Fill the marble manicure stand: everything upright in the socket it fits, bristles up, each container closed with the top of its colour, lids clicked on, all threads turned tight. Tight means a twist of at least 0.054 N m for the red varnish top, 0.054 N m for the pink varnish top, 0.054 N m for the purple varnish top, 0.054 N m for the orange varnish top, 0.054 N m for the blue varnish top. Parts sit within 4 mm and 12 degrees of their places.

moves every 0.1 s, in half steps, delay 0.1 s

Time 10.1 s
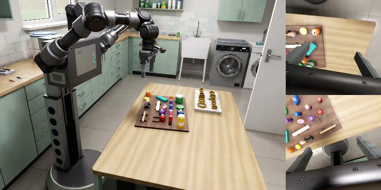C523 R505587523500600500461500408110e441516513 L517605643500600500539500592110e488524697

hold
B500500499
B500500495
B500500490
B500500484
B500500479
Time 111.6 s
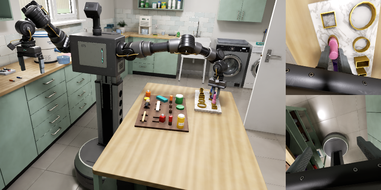C523 R356586520500600500405500531110e341517583 L628647587500600500421500561019e567556584

hold
hold
hold
L499500498498536501507
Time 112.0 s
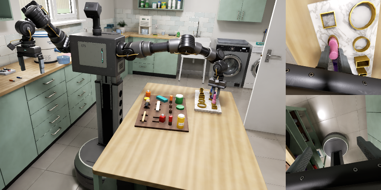C523 R356586520500600500405500531110e341517583 L628647587500600500421500561019e567557584

L499500498500572500500
L499500498500594500500
L500500500500598500500
L500500500498598501500
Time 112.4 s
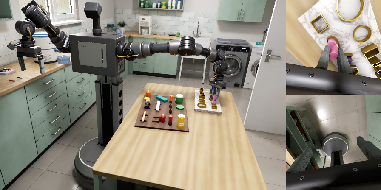C523 R356587520500600500405500531110e341517583 L628647587500600500457500590019e567559583

L500500500500594500500e503512501
L500500500500578500500
L500500500500558500510e498498496
L498500501500532500509
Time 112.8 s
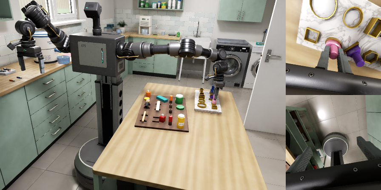C523 R356586520500600500405500531110e341516583 L628647587500600500515500599020e568562583

L499500498500512500500
hold
L500500500500492500500
L499500503500454500500
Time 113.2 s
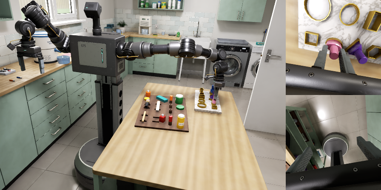C523 R356587520500600500405500531110e341516583 L628647587500600500524500597029e568562583

L499498503500410500500
L500496500500384500500
L500496500500378500500
L500498500500380500500
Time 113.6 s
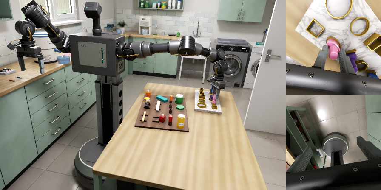C523 R356587520500600500405500531110e341516583 L628647587500600500466500594029e567559584

L500500500500380500500
L500500500500378500500
L498500501502380499500
L498498501502380499500
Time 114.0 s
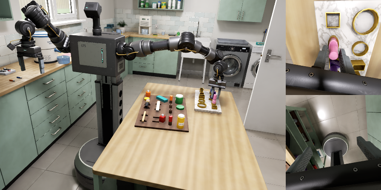C523 R356587520500600500405500531110e341516583 L628647587500600500407500538029e567553586

L500498500502380499500
L500498500499378498500
L501500502499380498500
L501498502500380500500
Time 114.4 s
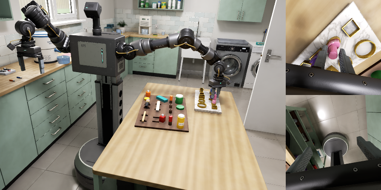C523 R356587520500600500405500531110e341516583 L628647587500600500409500458029e566548590

L500500500500380500500
L500498500500378500500
L500500500502380499500
L498500501502380499500
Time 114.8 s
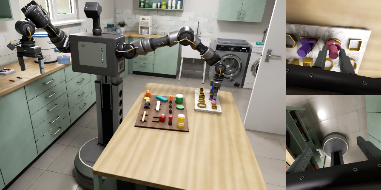C523 R356587520500600500405500531110e341516583 L628647587500600500469500405029e567545595

L497500499500380500500
L500498500500380500500
L500498500500382500500
L500500500500402500500
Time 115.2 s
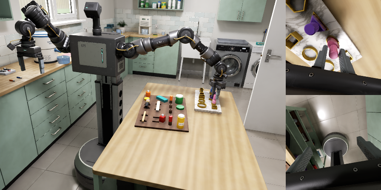C523 R356587520500600500405500531110e341516583 L628647587500600500549500413029e568544600

L500500500500428500488
L500500500500462500500
L500498500502486499500
hold
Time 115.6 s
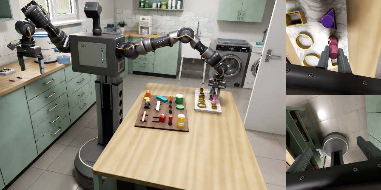C523 R356587520500600500405500531110e341516583 L628647587500600500581500442020e568545604

L500500500500508500500
L500500500500546500497
L498502501500588500500
L498502501500616500500
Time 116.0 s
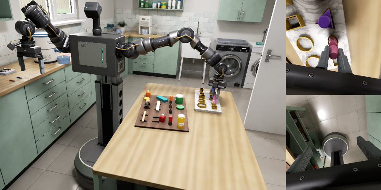C523 R356586520500600500405500531110e341516583 L628647587500600500569500428019e568545603

L500502500500622500500
L500502500500622500500
L500502500500620500500
L500502500500620500500
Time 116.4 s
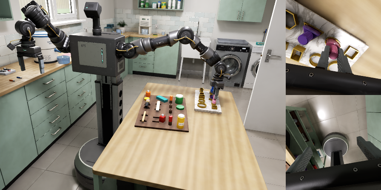C523 R356587520500600500405500531110e341516583 L628647587500600500494500400019e567544598

L500502500500620500500
L500502500500620500500e496516468
L500502500500620500500
L500502500500620500500
